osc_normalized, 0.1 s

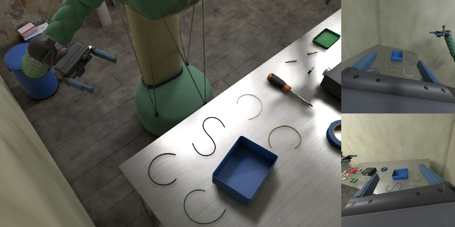R 547 -472 1193, 84 54 -7, 54 -84 -1, 110. L 716 308 1179, 37 -93 -7, -93 -36 -11, 110. Camera 1199 -558 1869, -52 22 -83, 50 86 -8

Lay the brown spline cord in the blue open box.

[0.042, 0.031, -0.078, -0.021, 0.037, 0.000, -0.84, -0.003, 0.000, 0.002, 0.000, 0.000, 0.000, -1.00]
